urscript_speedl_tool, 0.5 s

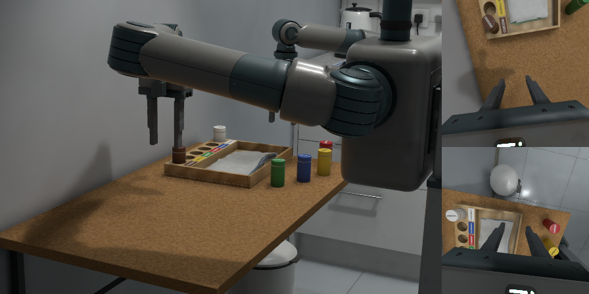R 191 480 2135, -1 100 1, 91 1 -41, 58. L -132 464 1796, 0 100 1, 91 0 -42, 58. Base. Camera 1365, 0 26 97, 100 -1 0

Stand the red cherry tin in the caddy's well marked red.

speedl(in_tool([0.002, 0.190, 0.024, 0.00, 0.00, 0.00]), a=5) # right
rq_move(140) # right
speedl(in_tool([-0.136, 0.043, -0.005, 0.00, 0.00, 0.00]), a=5) # left
rq_move(140) # left
set_base([0.000, 0.000, 0.000])
